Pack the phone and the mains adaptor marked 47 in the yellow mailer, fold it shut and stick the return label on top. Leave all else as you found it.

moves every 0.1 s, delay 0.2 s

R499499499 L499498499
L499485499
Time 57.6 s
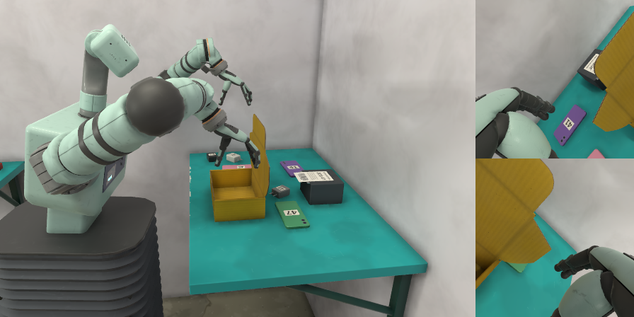C521 R496580463500600500600500500080t513490603i518589604m503590605e464527388 L494560555500600500400500500081t513510603i518411604m503411605e427548606

L499466499
L498454498
L498451498
L499451499
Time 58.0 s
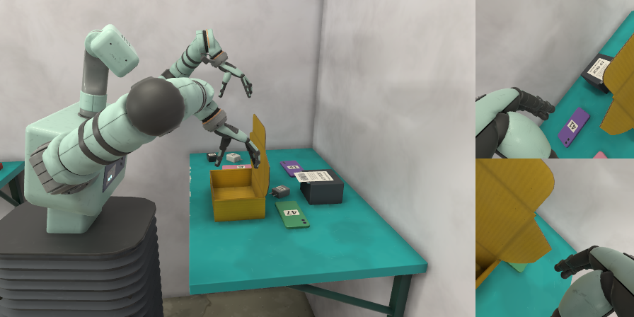C521 R497580463500600500600500500080t513490603i518589604m503590605e464527388 L495550555500600500400500500081t513510603i518411604m503411605e430547604

L499451499
L498451498e511472482
L498451498e504468482
L498463499e501475486
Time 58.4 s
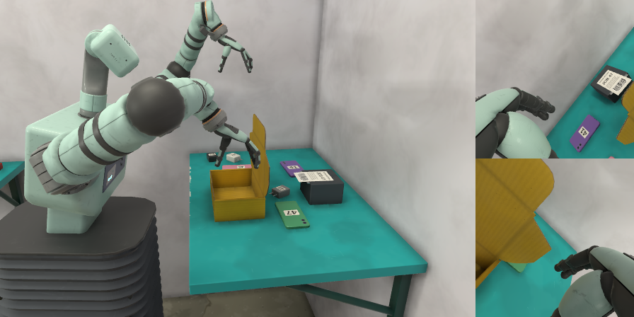C521 R497580463500600500600500500080t513490603i518589604m503590605e464527388 L495529555500600500400500500081t513510603i518411604m503411605e438538598

L497483499
L498496499
hold
hold
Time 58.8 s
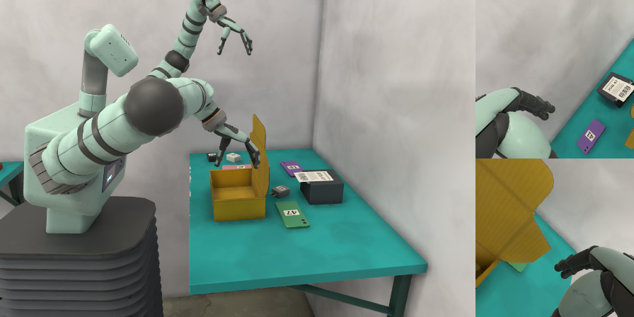C521 R496580462500600500600500501080t513490603i518589604m503590605e464527388 L494517555500600500400500500081t513510603i518411604m503411605e439528592

hold
hold
L497497498
L497496498
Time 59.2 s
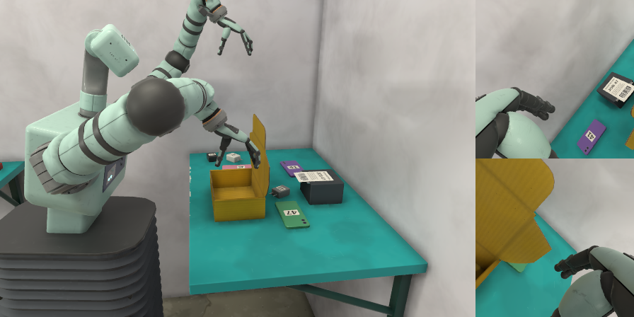C521 R497580463500600500600500500080t513490603i518589604m503590605e464527388 L494517555500600500400500500081t513510603i518411604m503411605e439528592

hold
hold
hold
R498495499 L498496499e498497500
R497488499500500499500e496490501 L496489499500500499500e492488500
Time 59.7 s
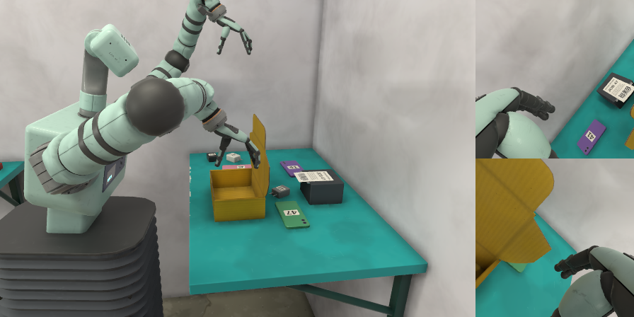C521 R497580463500600500600500500080t513490603i518589604m503590605e464527388 L494517555500600500400500500081t513510603i518411604m503411605e439528592

R497481499e493481501 L495480499e489478500
R497476499e491475502 L494475499e489472499
R497472499e491473502 L496472499e491470497
R498472499e491475502 L498472499e494471495
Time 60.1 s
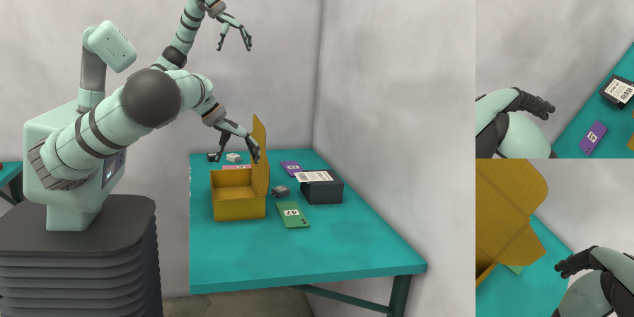C521 R496576463501600500600499501080t513490603i518589604m503590605e462522388 L494512555501600500400501500081t513510603i518411604m503411605e435522592

R501478499e493478502 L501477499e495476497
R501482499e495481502 L501482498e496479499
R500480499e494479502 L501480499e495478498
R499480499e494480502 L499479499e496479498
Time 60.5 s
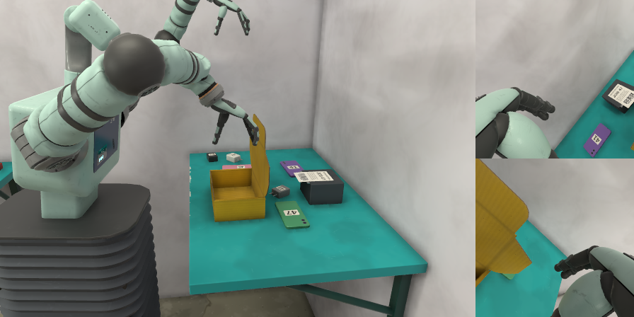C521 R496563462501600500600499501080t513490603i518589604m503590605e457507389 L493500555501600500400501500081t513510603i518411604m503411605e430507591

R498480499e495481502 L498480499e497480498
R499481499e496481502 L499481499e497480498
R500482499e496481502 L501481499e498479498
R500484499e497481503 L502483499e498480499
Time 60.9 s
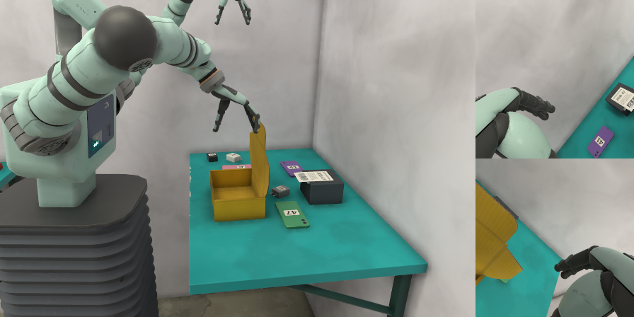C521 R496555462501600500600499500080t513490603i518589604m503590605e454498390 L493491555501600500400501500081t513510603i518411604m503411605e428497590

R501489500e498484503 L501488499e497483501
Re500492502 L500496499e499492501
Le501499500
R499499499500500501500 L500499499500500500500
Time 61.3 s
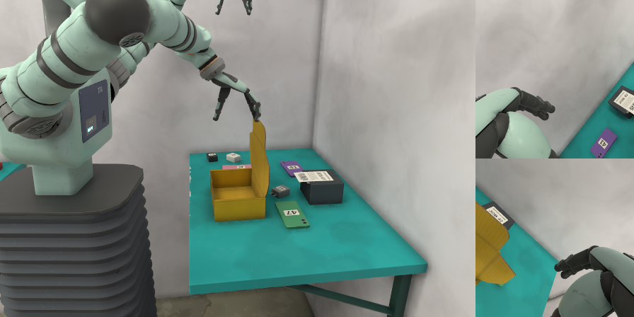C521 R496549463501600500600499500080t513490603i518589604m503590605e453491391 L494486555501600500400501500081t513510603i518411604m503411605e427490590

hold
hold
hold
B501499506
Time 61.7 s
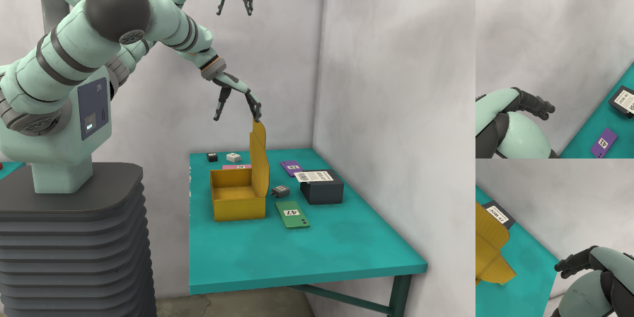C521 R497550463499600500600501500080t513490603i518589604m503590605e453491391 L494486555500600500400500500081t513510603i518411604m503411605e427490590

B503497518
B506495531
B509494542
B511492553
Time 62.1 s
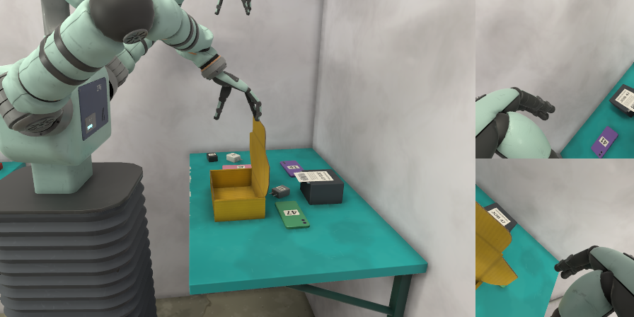C521 R497549465500600500600500503080t513490603i518589604m503590605e456491392 L492486557501600500400501497081t513510603i518411604m503411605e425490590

B513491561
B515490568
B515489572
B515489573
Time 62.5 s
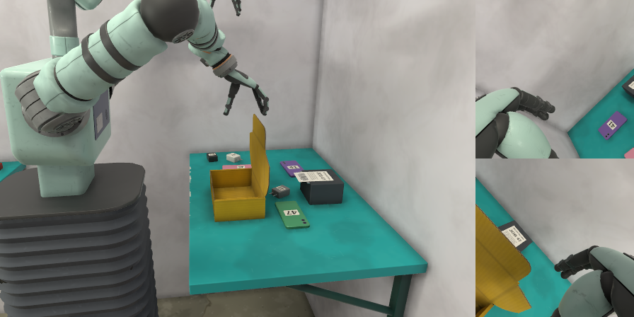C521 R503550480500600500598500519080t513490603i518589604m503590605e473491402 L484486570500600500402500482081t513510603i518411604m503411605e411490593

B515490571
B514490567
B513491562
B511492554
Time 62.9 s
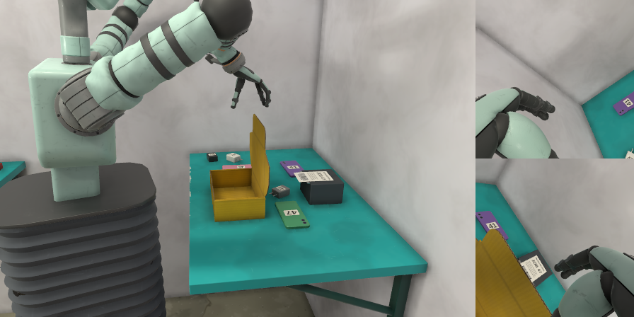C521 R506549506500600500591500542080t513490603i518589604m503590605e499491425 L465486588501600500409501458081t513510603i518411604m503411605e387490591

B509493544
B506495531
R499498498 B504497518
hold
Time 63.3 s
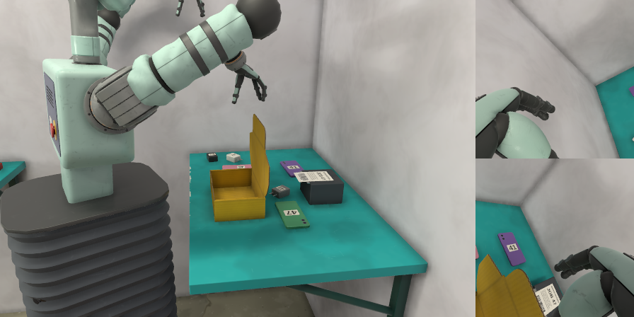C521 R505549520500600499584501555080t513490603i518589604m503590605e508491437 L453486596501600500416500445081t513510603i518411604m503411605e377490589

hold
B500500500
R499499499500500501500
R498501498502499505500
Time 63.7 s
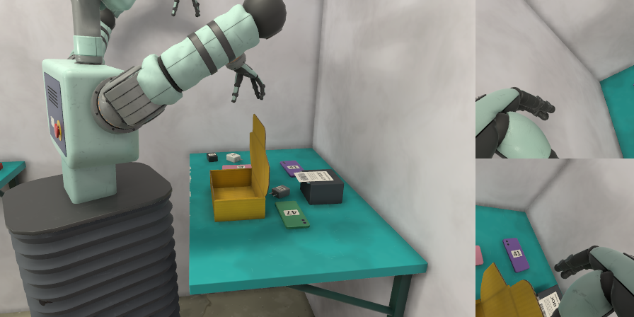C521 R504549524500600500582500558080t513490603i518589604m503590605e510491440 L450486597501600500418501443081t513510603i518411604m503411605e374490588

R497502496504499511500
R496502494507499517500
R495501493510499523500
R496496491514499527500
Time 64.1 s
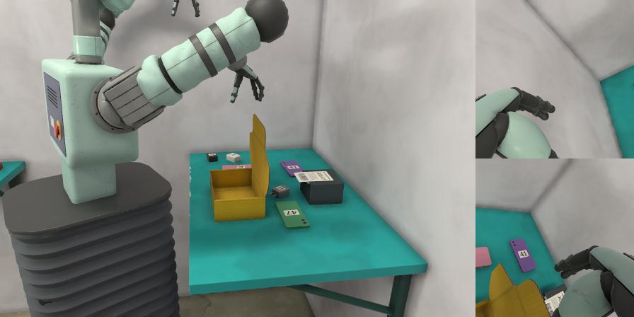C521 R503550523488599504580508559080t513490603i518589604m503590605e513496435 L449486598501600500418500443081t513510603i518411604m503411605e374490588

R501488489519501530500
R508479485524504532500
R518469480529509531500
R530459473532514529500
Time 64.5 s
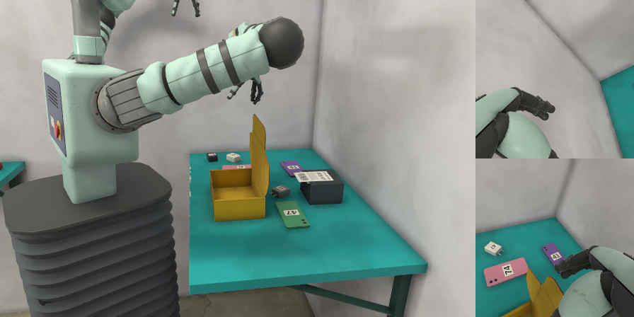C521 R501547520449582526573526563080t513490603i518589604m503590605e518510416 L450486598501600500418501443081t513510603i518411604m503411605e374490588

R541452464534518525500
R548449455534522519500
R552447449532526514500
R551447446529529510500
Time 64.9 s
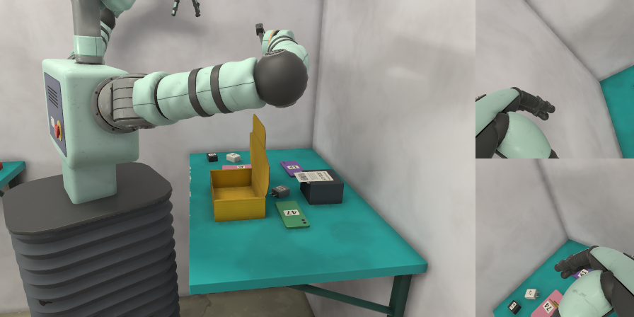C521 R516527508436533569577525559080t513490603i518589604m503590605e509519389 L450486597501600500418501443081t513510603i518411604m503411605e374490588

R546449446524530506500
R538453451519529502500
R530458460515528499500
R522464470511525497500
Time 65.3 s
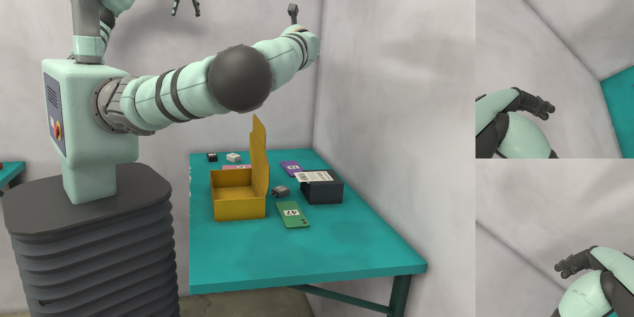C521 R537506488466496594592518534080t513490603i518589604m503590605e496512375 L450486597500600500418501443081t513510603i518411604m503411605e374490588

R515472481507522497500e476464507
R510478489504519497500e482468512
R506485496502515498500
R504490499501511499500
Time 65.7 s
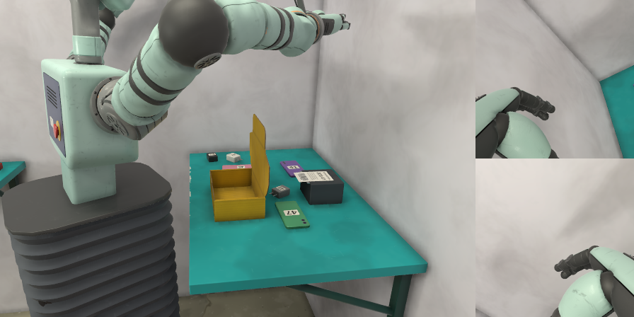C521 R549490475502480598599512500080t513490603i518589604m503590605e482497373 L450486597500600500418501443081t513510603i518411604m503411605e374490588

R502494501500508499500
R500496501500505499500
hold
hold
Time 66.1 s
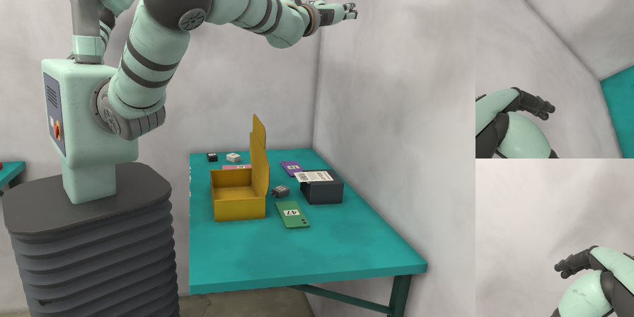C521 R552486475520479596598510482080t513490603i518589604m503590605e477486380 L450486597500600500418500443081t513510603i518411604m503411605e374490588

hold
hold
R498498498
R497497498
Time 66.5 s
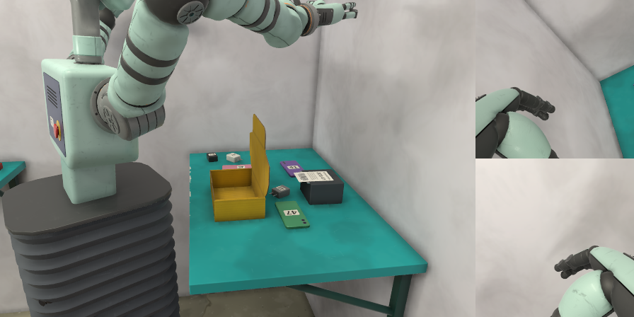C521 R552486475521479595598509480080t513490603i518589604m503590605e477485381 L450486597500600500418501443081t513510603i518411604m503411605e374490588

hold
hold
hold
R499499499501500500500
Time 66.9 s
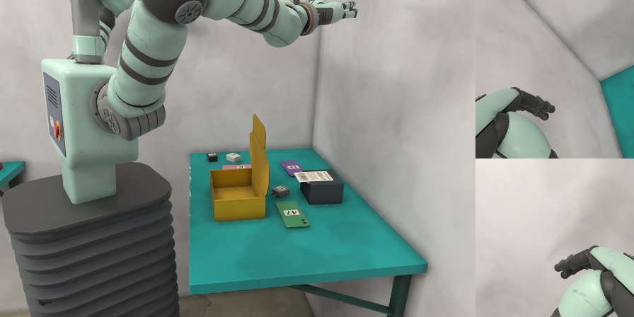C521 R552486474521479595598509480080t513490603i518589604m503590605e476485380 L450486597500600500418501443081t513510603i518411604m503411605e374490588

R501500496504500503500e505507496
R506503491510501510500e507512493
R511509485519503519500e511518490
R515518483526504528500e516525488
R516529485530503535500e521532488
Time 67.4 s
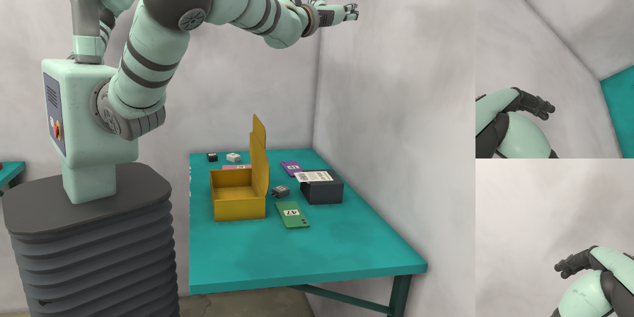C521 R554487472525470592596523481080t513490603i518589604m503590605e479490377 L450486597501600500418501443081t513510603i518411604m503411605e374490588

R514541492532502541500e524537490
R506550503532500546500e527540496
R496555516529498548500
R485553527523495547500
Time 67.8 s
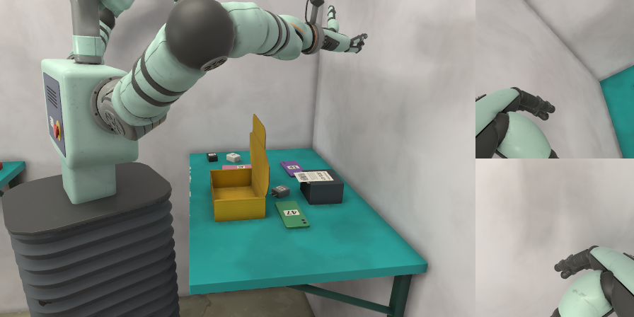C521 R561499467548454575572569497080t513490603i518589604m503590605e486501373 L450486597501600500418501443081t513510603i518411604m503411605e374490588

R476548531518493543500
R471537530513492536500
R474525525508493527500
R482513515504495516500
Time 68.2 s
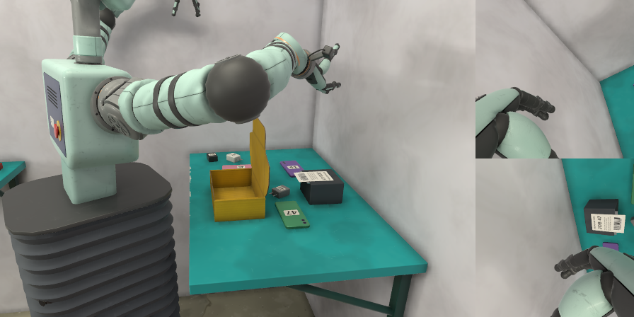C521 R557524477572472563509594532080t513490603i518589604m503590605e498519375 L450486597500600500418501443081t513510603i518411604m503411605e374490588

R491505506
R497500500500499501500
R499498499
hold
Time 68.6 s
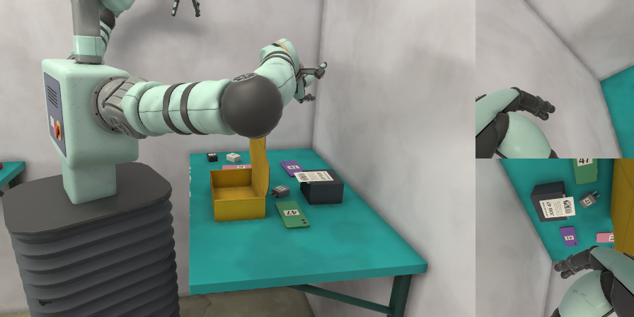C521 R549532485573487567481590539080t513490603i518589604m503590605e502524378 L450486597500600500418501443081t513510603i518411604m503411605e374490588

hold
R503502498500501502500
R512513496498505508500
R524531493495509516500
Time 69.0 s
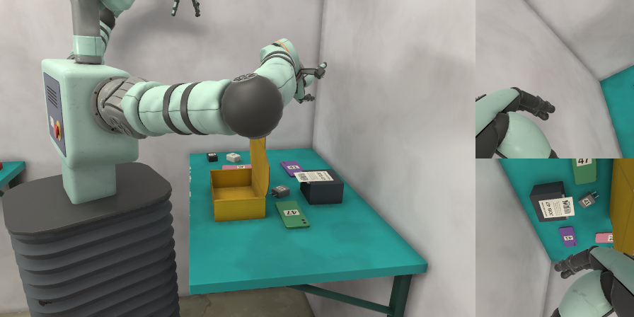C521 R550532484573487567480590539080t513490603i518589604m503590605e503525378 L450486597500600500418501443081t513510603i518411604m503411605e374490588

R531551491492512525500
R529572492488513534500
R517587495483512540500
R499593500478508543500
